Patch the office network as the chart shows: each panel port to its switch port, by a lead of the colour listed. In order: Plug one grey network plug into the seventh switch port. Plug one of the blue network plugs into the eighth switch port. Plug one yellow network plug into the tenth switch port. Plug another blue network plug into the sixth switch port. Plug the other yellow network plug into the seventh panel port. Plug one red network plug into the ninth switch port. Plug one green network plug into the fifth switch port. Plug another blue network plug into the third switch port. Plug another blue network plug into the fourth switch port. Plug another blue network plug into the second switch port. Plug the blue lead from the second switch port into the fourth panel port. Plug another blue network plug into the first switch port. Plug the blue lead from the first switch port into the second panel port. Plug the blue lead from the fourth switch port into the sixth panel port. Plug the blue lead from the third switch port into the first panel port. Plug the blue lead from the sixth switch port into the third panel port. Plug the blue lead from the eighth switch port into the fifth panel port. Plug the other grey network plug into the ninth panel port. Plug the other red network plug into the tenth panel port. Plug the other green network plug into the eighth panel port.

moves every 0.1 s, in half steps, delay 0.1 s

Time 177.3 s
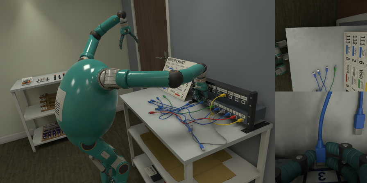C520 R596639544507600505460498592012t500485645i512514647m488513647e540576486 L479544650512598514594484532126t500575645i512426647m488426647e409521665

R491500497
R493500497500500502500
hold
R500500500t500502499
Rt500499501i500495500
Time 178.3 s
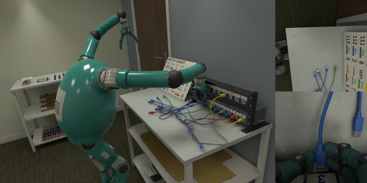C520 R594639543507600506460497592008t500486645i512511646m488512646e540576485 L479544650512598514594484532126t500575645i512426647m488426647e409521665

R504500501t500518491i500485494m500484493
R515500506t500520489i500483492m500482492
R522500509t500522487i500481491m500480490
R522498509t500525485i500479489m500478489
R517498506t500528483i500476488m500476488
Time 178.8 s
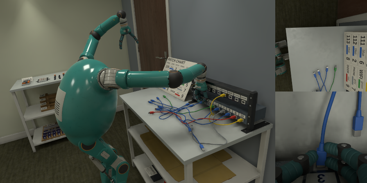C520 R595639544505600505460497592007t500488644i512511646m488512646e541577488 L478544650512598514594484531126t500575645i512426647m488426647e409521665

R504500501i500476488
R496500499
R496500499m500475487
R498498498
hold
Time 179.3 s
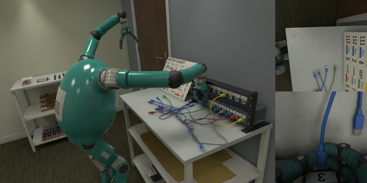C520 R595639544507600506460497592006t500488644i512510646m488512646e540576486 L479544650512598514594484532126t500575645i512426647m488426647e409521665

hold
R504500501
R511498504
R517498507
R522498509
R524498509
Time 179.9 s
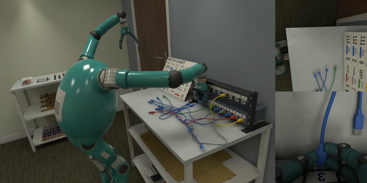C520 R596639544505600505460497592006t500488644i512511646m488511646e541577488 L478544650512598514594484531126t500575645i512426647m488426647e409521665

R519500507
R510498502
R500498498
R498498498
hold
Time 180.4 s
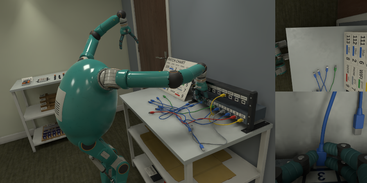C520 R596639544507600506460497592006t500488644i512511646m488511646e540577486 L479544650512598514594484532126t500575645i512426647m488426647e409521665

hold
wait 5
Rt500526485i500479489m500478489
Rt500513493i500490495m500489495
Rt500498500i500503500m500502500
Rt500492502i500508501m500507501
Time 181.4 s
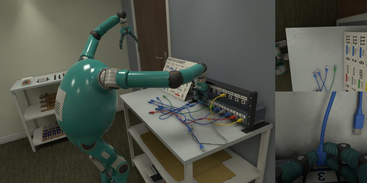C520 R596639544507600506460497592008t500487644i512512646m488512646e540577486 L479544650512598514594484532126t500575645i512426647m488426647e409521665

Rt500492502i500509501m500508501
Rm500507501
Rt500498500i500503500m500506500
hold
R500500500i500499500
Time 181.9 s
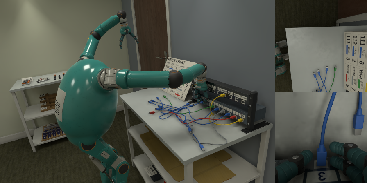C520 R595639543507600506460497592024t500479645i512520646m488521647e540577486 L479544650512598514594484532126t500575645i512426647m488426647e409521665

Rm500501500
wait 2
Rm500499500
hold
R502502500m500498500
hold
Rm500498500
Rm500498500
Rm500498500
R498496500t500498500i500502500m500499500
R489476496500496500500m500501500
R476452491500488500500m500501500
